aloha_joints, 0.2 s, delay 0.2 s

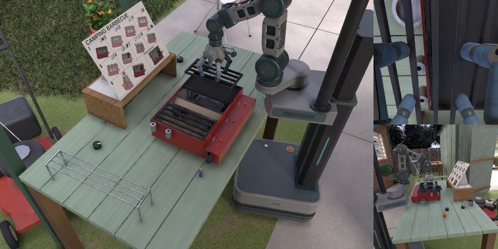R joints -46 67 -1 131 1 50 -47, 431 14 175, 0 -1 -100, 91 41 -1, 96, tips 0 -58 157, 56 0 157, 0 57 157, -58 0 157. Torso joints 581. Base. Camera 294 1326 1167, 14 -68 -72, -98 -20 -1
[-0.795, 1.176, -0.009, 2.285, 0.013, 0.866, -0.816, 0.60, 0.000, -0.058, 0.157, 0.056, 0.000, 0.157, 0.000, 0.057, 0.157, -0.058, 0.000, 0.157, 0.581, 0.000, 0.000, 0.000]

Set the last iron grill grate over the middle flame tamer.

[-1.002, 1.088, 0.097, 2.151, 0.007, 0.892, -0.530, 0.51, 0.000, -0.038, 0.154, 0.025, 0.000, 0.150, 0.000, 0.025, 0.150, -0.027, 0.000, 0.151, 0.584, 0.000, 0.000, 0.000]
